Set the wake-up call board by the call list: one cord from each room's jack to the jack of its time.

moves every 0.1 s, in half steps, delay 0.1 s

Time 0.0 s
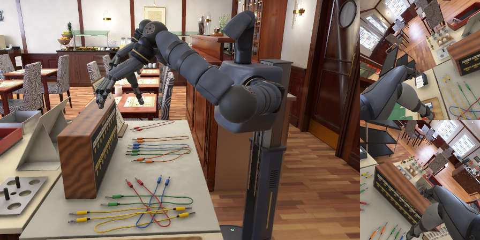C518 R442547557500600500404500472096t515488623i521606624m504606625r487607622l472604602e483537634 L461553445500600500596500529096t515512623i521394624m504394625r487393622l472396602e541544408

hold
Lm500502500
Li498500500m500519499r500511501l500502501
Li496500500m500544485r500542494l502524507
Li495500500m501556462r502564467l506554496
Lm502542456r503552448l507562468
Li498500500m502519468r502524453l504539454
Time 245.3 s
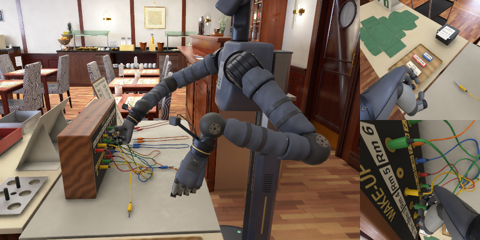C518 R426615515431509428500599512000t515538605i518561608m506545562r490543555l478542550e488572616 L503614426473582550530458586011t518471607i518434607m506457574r490459566l479461560e602583430

R463504505
R463500508
R462496507
R462492504
R465494501
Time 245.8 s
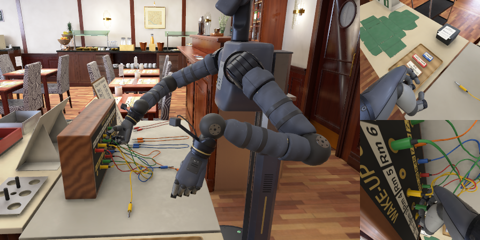C518 R423615516431509428500599512000t513538605i518561609m506545562r490543555l478542550e488571616 L503614426473582550530458586011t518471607i518434607m506457574r490459566l479461560e602583430

R476498495
R489498497 L496500501
R496496499
R497496497501500501500 L497502497
hold
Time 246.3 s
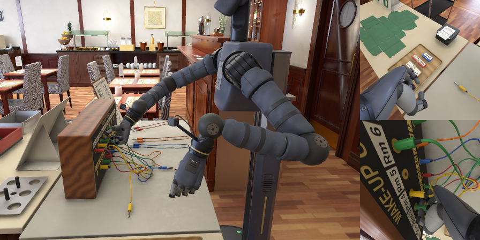C518 R422615516430508429500599511000t514538606i518561609m506545563r490543555l478542550e488572616 L502614426473582550530458586011t518471607i518434607m506457574r490459566l479461560e601583430

hold
hold
Rt506518490
Rt505509501i502488499m500500502r500499502l501499502
Rt502487515i498510513m500499504r500499504l500499504
Rt497467518i497526515m500500508r500498508l501498507
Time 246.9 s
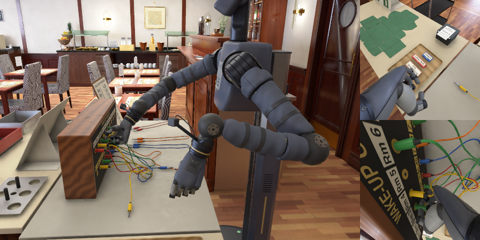C518 R423615516430508429500599512000t514538608i518561611m506545564r490542556l478542551e488572616 L502614426473582550530458586011t518471607i518434607m506457574r490459566l479461560e602583430

Rt499464513i497533511m500500506r500499506l500498505
Rt500473505i499525504m500500506r500499505l500499503
Rt502485500i501519500m500500503r500500504l500500502
R493502493i502510499m500500504r500500505
Rt503494500m500500504r500500506
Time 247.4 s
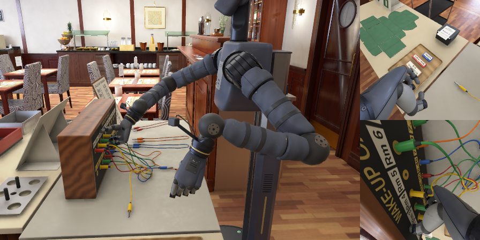C518 R423614517430508429500599512054t513501624i515596625m506544571r490540563l478540558e488571616 L502614426473582550530458586011t518471607i518434607m506457574r490459566l479461560e602583430

Rt503500500i501501500l501499501
R497500491t502509501i500490502m500500502r500501500
R513498499t502519500i500481502m500500498r500500498l501500498
R534494503t502528499i501472501m500500497r500500497e507500518
R556482512503500500500t500494500i500503499m500500501r500500501l500500501
